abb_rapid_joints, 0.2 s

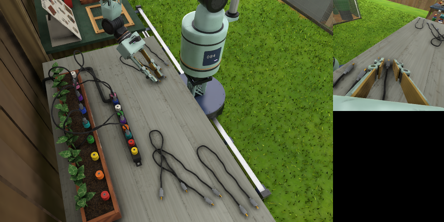R joints 90 44 130 55 53 6, 255 -440 29, 65 40 -65, 52 -85 0, 35. Torso joints 49. Camera 1154 -759 930, -57 24 -79, 40 92 0
MoveAbsJ [89.5,44.1,130.4,55.4,52.6,6.0], vmax, fine, tool0;
g_MoveTo 34.9;
Set_torso [48.9];

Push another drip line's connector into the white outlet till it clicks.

MoveAbsJ [89.5,44.2,130.4,55.4,52.6,5.9], vmax, fine, tool0;
g_MoveTo 0.0;
